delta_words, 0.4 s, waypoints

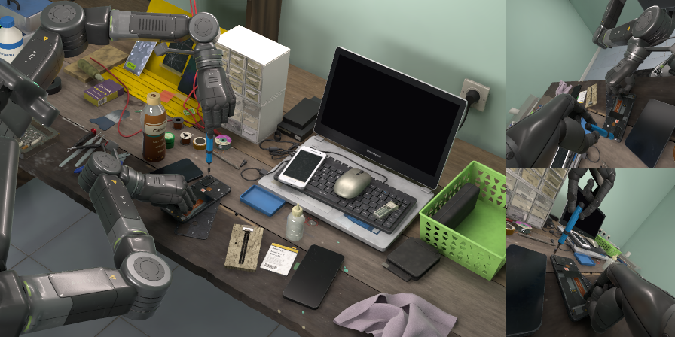R -65 1247 1377, 40 91 13, 90 -42 12, 0, tips 21 44 80, 18 46 124, 6 43 74, -10 40 66, -22 38 60. L -17 1124 1505, 7 99 -8, -24 9 97, 3, tips 15 -34 124, 16 -58 126, 7 -45 62, -10 -43 56, -22 -42 51. Camera 1264, 4 63 77, 100 -7 0

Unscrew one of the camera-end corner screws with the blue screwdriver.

R right 0t500500500i500502500m500500500r500500500l500500501 L up 2 close 3t503487496i502513495m500501501r500500500l500500500
